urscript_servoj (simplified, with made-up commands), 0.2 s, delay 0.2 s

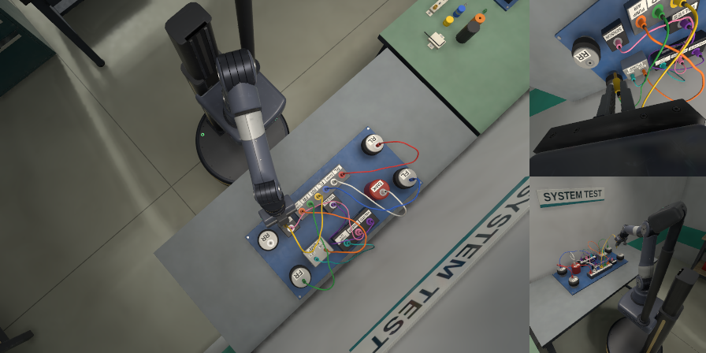R joints 28 17 90 12 45 -21, 514 -204 240, 48 -9 -87, 22 98 2, 12. Torso joints 500. Base. Camera 466 -250 1370, -10 10 -99, 68 73 0
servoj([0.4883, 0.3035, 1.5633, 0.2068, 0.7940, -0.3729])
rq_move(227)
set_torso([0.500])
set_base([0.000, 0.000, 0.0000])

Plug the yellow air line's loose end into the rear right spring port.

servoj([0.6745, 0.4979, 1.5512, 0.5477, 0.6345, -0.9201])
rq_move(254)
